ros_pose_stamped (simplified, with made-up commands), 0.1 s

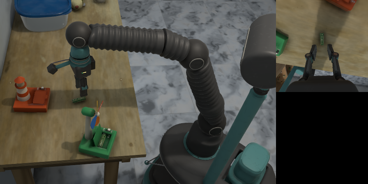R 455 388 64, 0 0 -100, 89 -45 0, 34. Camera -97 924 867, 35 -59 -72, -80 -60 10
pose: {position: {x: 0.4552, y: 0.3883, z: 0.0637}, orientation: {x: 0.852, y: 0.523, z: 0.001, w: 0.000}}
gripper: {position: 0.0338}

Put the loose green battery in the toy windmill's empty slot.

pose: {position: {x: 0.4607, y: 0.3978, z: 0.0535}, orientation: {x: 0.854, y: 0.521, z: 0.001, w: 0.000}}
